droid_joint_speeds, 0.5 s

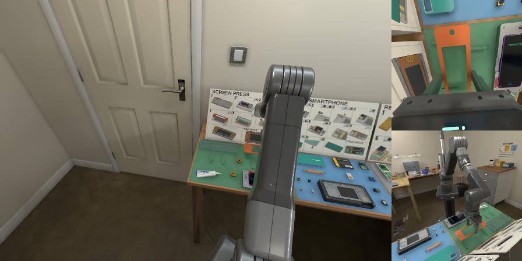R joints -21 57 66 0 56 -94, 653 154 68, 0 0 -100, -91 -42 0, 69. Torso joints 475. Base. Camera -98 52 726, 63 46 -63, 59 -81 0

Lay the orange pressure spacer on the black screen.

[0.03, -0.32, 0.74, 0.00, -0.42, -0.03, 0.46, 0.000, 0.000, 0.000, 0.000]
